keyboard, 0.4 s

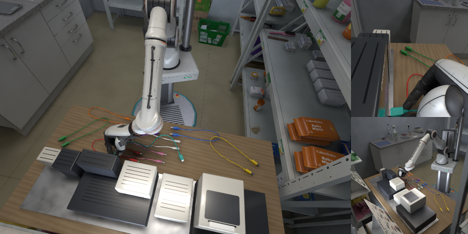R -241 765 307, -21 89 -40, -82 6 57, 0, tips 18 52 176, 23 80 179, 9 62 94, -14 58 84, -30 58 76. Base. Camera 810, 5 82 57, 100 -5 0

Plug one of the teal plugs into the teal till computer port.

> d2 r1 s1 i1 e1 middle 0 1 -4 ring -1 1 -2 little -1 1 -3
